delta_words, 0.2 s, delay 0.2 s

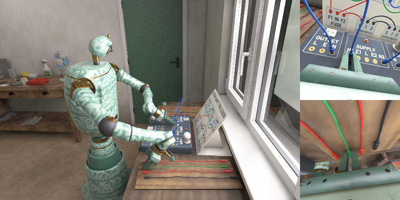R -71 692 779, -57 82 4, -6 1 -100, 10. L 127 654 1164, 82 55 -13, -16 0 -99, 10. Base. Camera 717, -2 37 93, 100 7 0

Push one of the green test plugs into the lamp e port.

R right 2 down 1 close 10 L down 7 away 1 tipleft 1 close 10 B500500500
